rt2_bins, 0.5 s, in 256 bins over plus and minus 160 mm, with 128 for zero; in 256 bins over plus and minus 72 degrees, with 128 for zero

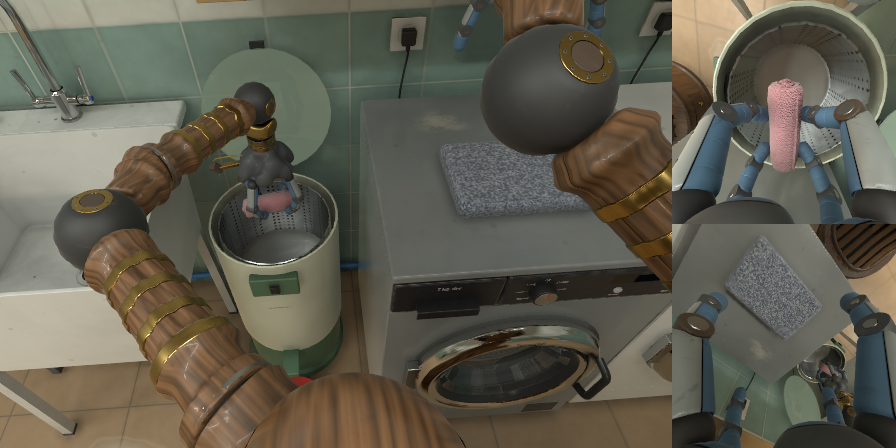R 719 -96 728, 0 0 -100, 0 100 0, 195, tips 0 -110 179, 109 0 179, 0 109 179, -109 0 179. L 801 379 302, 0 0 -100, 53 85 0, 65, tips 0 42 178, 40 1 178, 0 -42 178, -42 1 178. Camera 36 249 1073, 66 -2 -75, -6 -100 -3

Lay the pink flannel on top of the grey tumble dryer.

0 128 128 128 128 128 128 0 128 128 128 128 128 128 128 128 128 128 128 128 83 90 208 128 128 99 170 128 130 128 129 128 128 127 126 128 126 128 128
